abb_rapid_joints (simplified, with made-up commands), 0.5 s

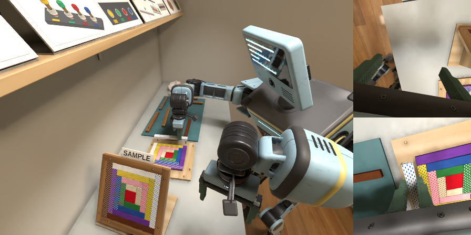R joints 125 53 -77 109 -86 102 -91, 504 -267 74, -1 0 -100, 54 84 0, 19. L joints 159 31 -106 77 -63 99 80, 580 210 226, 0 -1 -100, 60 -80 0, 110. Torso joints 259. Base. Camera 779 404 666, -30 -78 -55, -92 38 -3
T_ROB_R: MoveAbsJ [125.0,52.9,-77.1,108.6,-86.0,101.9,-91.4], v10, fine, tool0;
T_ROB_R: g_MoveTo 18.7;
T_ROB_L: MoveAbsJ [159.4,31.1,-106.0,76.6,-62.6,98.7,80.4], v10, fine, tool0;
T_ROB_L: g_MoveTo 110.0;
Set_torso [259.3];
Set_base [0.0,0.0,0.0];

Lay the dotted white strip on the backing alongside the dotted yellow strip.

T_ROB_R: MoveAbsJ [121.5,53.3,-78.1,108.6,-88.5,98.8,-92.2], v80, fine, tool0;
T_ROB_R: g_MoveTo 12.8;
